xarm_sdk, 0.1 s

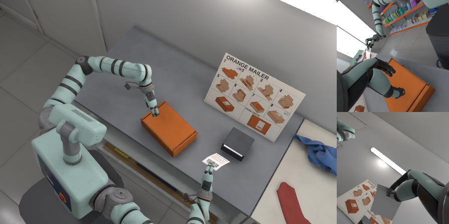R 502 -353 1000, 82 47 -34, 30 17 94, 0, tips 13 36 104, 14 45 105, 5 38 53. L 495 27 986, 0 0 -100, 20 98 0, 44, tips 13 -11 105, 17 -68 105, 3 -68 105. Base. Camera 48 -564 2300, 33 35 -87, 74 -67 1
right.set_servo_cartesian([501.8, -352.9, 1000.2, 110.0, -0.1, 119.8])
right.set_gripper_position(0)
right.move_thumb(12.7, 36.3, 103.6)
right.move_index(13.8, 44.9, 104.8)
right.move_middle(5.5, 37.5, 52.7)
left.set_servo_cartesian([495.3, 27.3, 985.5, 179.8, -0.2, 168.7])
left.set_gripper_position(467)
left.move_thumb(12.8, -11.0, 104.7)
left.move_index(17.4, -67.9, 105.4)
left.move_middle(3.4, -67.8, 105.1)
base.move(0.0, 0.0, 0.0)

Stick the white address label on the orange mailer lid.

right.set_servo_cartesian([500.7, -350.5, 1001.5, 110.1, 0.1, 119.8])
right.set_gripper_position(5)
right.move_thumb(13.7, 41.7, 101.6)
right.move_index(15.0, 37.3, 101.9)
right.move_middle(5.5, 37.5, 52.5)
left.set_servo_cartesian([494.4, 29.7, 986.0, 179.8, -0.1, 168.7])
left.set_gripper_position(465)
left.move_thumb(12.9, -10.8, 104.7)
left.move_index(17.4, -67.7, 105.4)
left.move_middle(3.4, -67.6, 105.1)
